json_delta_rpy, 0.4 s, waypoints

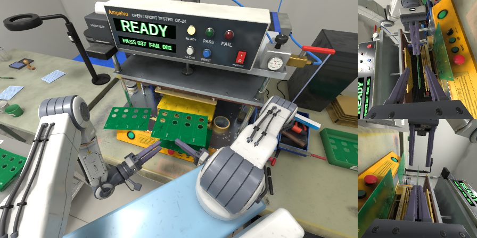R 539 -189 113, 91 40 4, -5 0 100, 1. L 558 -106 114, 24 -97 2, 5 0 -100, 40. Camera 228 -35 691, 57 -29 -77, -45 -89 0

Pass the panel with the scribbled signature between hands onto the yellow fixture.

{"right": {"position": {"x": -0.1, "y": -0.7, "z": 0.3}, "rotation": {"roll": -0.2, "pitch": -0.4, "yaw": 0.0}, "grip": 0.00}, "left": {"position": {"x": 17.0, "y": -33.7, "z": 1.5}, "rotation": {"roll": 0.0, "pitch": 1.1, "yaw": 0.0}, "grip": 0.30}}
